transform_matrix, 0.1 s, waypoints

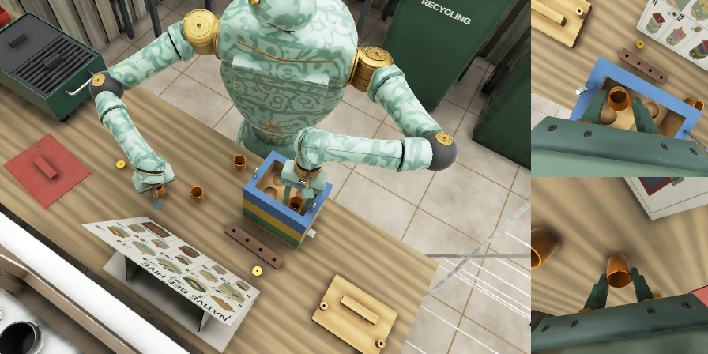R 461 -303 45, -20 -17 -97, 64 -77 0, 39. L 477 124 203, 25 -2 -97, -8 -100 -1, 47. Base. Camera 940 78 1175, -47 -5 -88, -22 97 7
right matrix: 0.742 0.640 -0.200 0.461 0.618 -0.768 -0.167 -0.303 -0.260 0.000 -0.966 0.045; gripper: 0.039
left matrix: 0.964 -0.084 0.254 0.477 -0.083 -0.996 -0.016 0.124 0.254 -0.006 -0.967 0.203; gripper: 0.047
base: 0.000 0.000 0.000

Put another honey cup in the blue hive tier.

right matrix: 0.619 0.767 -0.165 0.482 0.747 -0.641 -0.176 -0.280 -0.241 -0.014 -0.970 0.110; gripper: 0.037
left matrix: 0.972 -0.010 0.235 0.451 -0.011 -1.000 0.004 0.154 0.235 -0.007 -0.972 0.251
base: -0.001 0.000 -0.001
